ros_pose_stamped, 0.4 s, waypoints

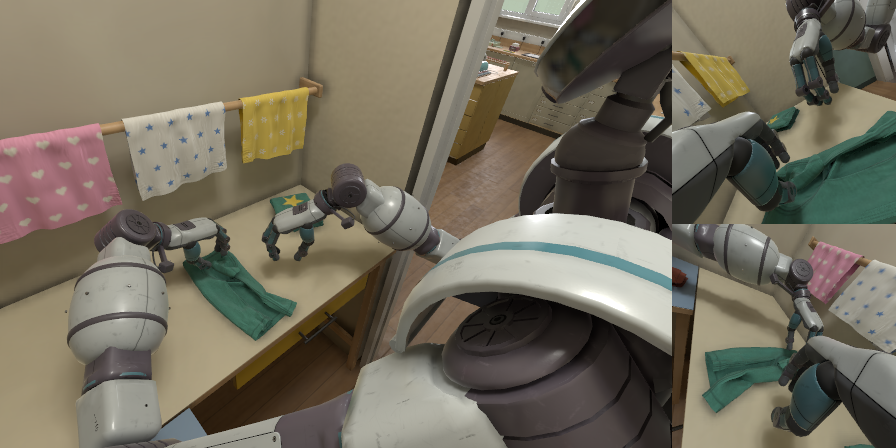R 583 -37 909, 6 7 -100, 71 70 10, 36, tips 21 30 153, 30 86 155, 6 86 155. L 733 89 874, 4 -30 -95, -12 94 -31, 32, tips 21 -32 153, 30 -84 154, 6 -84 155. Base. Camera 116 413 1526, 46 -64 -61, -75 -65 12
right_pose: {position: {x: 0.5830, y: -0.0368, z: 0.9086}, orientation: {x: 0.383, y: 0.922, z: 0.046, w: 0.015}}
right_gripper: {position: 0.0362}
right_thumb: {thumb_x: 0.0213, thumb_y: 0.0297, thumb_z: 0.1531}
right_index: {index_x: 0.0299, index_y: 0.0863, index_z: 0.1547}
right_middle: {middle_x: 0.0060, middle_y: 0.0863, middle_z: 0.1547}
left_pose: {position: {x: 0.7327, y: 0.0894, z: 0.8738}, orientation: {x: -0.065, y: 0.986, z: -0.155, w: 0.011}}
left_gripper: {position: 0.0321}
left_thumb: {thumb_x: 0.0213, thumb_y: -0.0316, thumb_z: 0.1530}
left_index: {index_x: 0.0299, index_y: -0.0842, index_z: 0.1545}
left_middle: {middle_x: 0.0059, middle_y: -0.0840, middle_z: 0.1546}
base: {forward: 0.0000, left: 0.0000, turn_left: 0.000}

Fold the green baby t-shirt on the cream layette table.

right_pose: {position: {x: 0.5825, y: -0.0372, z: 0.9085}, orientation: {x: 0.383, y: 0.922, z: 0.045, w: 0.016}}
right_gripper: {position: 0.0361}
right_thumb: {thumb_x: 0.0212, thumb_y: 0.0295, thumb_z: 0.1531}
right_index: {index_x: 0.0298, index_y: 0.0870, index_z: 0.1548}
right_middle: {middle_x: 0.0060, middle_y: 0.0862, middle_z: 0.1548}
left_pose: {position: {x: 0.7093, y: 0.0637, z: 0.8717}, orientation: {x: -0.049, y: 0.999, z: 0.008, w: -0.003}}
left_gripper: {position: 0.0318}
left_thumb: {thumb_x: 0.0214, thumb_y: -0.0309, thumb_z: 0.1530}
left_index: {index_x: 0.0299, index_y: -0.0843, index_z: 0.1545}
left_middle: {middle_x: 0.0059, middle_y: -0.0839, middle_z: 0.1546}
